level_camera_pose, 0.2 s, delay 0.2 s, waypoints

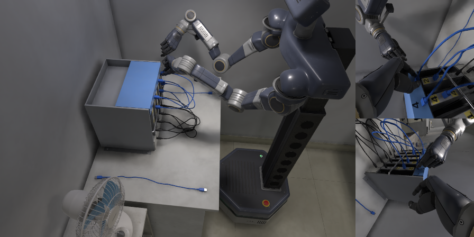R -96 916 1234, -72 69 4, -10 -5 -99, 9, tips 16 30 124, 16 64 125, 6 43 75, -10 41 66, -21 39 60. L -86 926 1084, -69 72 14, -17 3 -99, 1, tips 16 -36 124, 16 -59 126, 7 -45 63, -10 -43 56, -22 -42 51. Base. Camera 1234, -1 77 64, 100 2 0
R476729559428569504490495401009t500500500i500500500m500500500r500500500l500500500 L478731521431572514483503401001t500500500i500500500m500500500r500500500l500500500 B500500500

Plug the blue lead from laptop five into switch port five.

R475729559428569503491495401010t501500500m500500499l500500499 L476731521431571514482502402000t500477491i504524490
